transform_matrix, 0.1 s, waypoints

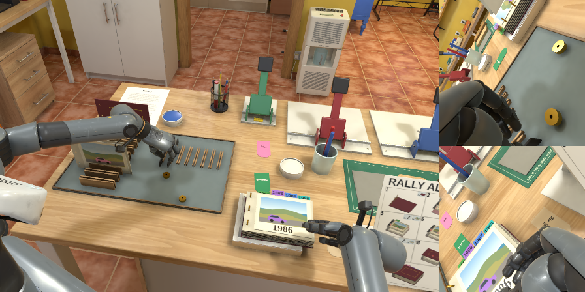R 601 -287 138, 3 93 -38, 70 -29 -66, 13, tips 17 32 124, 25 62 124, 6 62 124, -13 41 66. L 675 251 68, 32 12 -94, -36 93 -1, 13, tips 16 -32 123, 25 -62 125, 6 -61 125, -13 -40 67. Base. Camera 12 -329 870, 66 37 -65, 50 -86 3
right matrix: 0.716 0.698 0.026 0.601 0.246 -0.286 0.926 -0.287 0.654 -0.656 -0.376 0.138; gripper: 0.013; thumb: 0.017 0.032 0.124; index: 0.025 0.062 0.124; middle: 0.006 0.062 0.124; ring: -0.013 0.041 0.066
left matrix: -0.877 -0.357 0.322 0.675 -0.338 0.934 0.116 0.251 -0.342 -0.007 -0.940 0.068; gripper: 0.013; thumb: 0.016 -0.032 0.123; index: 0.025 -0.062 0.125; middle: 0.006 -0.061 0.125; ring: -0.013 -0.040 0.067
base: 0.000 0.000 0.000

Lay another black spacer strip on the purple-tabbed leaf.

right matrix: 0.512 0.852 -0.109 0.601 0.451 -0.158 0.878 -0.283 0.731 -0.499 -0.466 0.140; gripper: 0.014; thumb: 0.017 0.031 0.124; index: 0.025 0.063 0.125; ring: -0.013 0.041 0.067
left matrix: -0.881 -0.346 0.324 0.674 -0.328 0.938 0.110 0.251 -0.342 -0.009 -0.940 0.067; gripper: 0.014; thumb: 0.016 -0.031 0.123; middle: 0.006 -0.061 0.124; ring: -0.013 -0.040 0.066
base: 0.000 0.000 -0.001
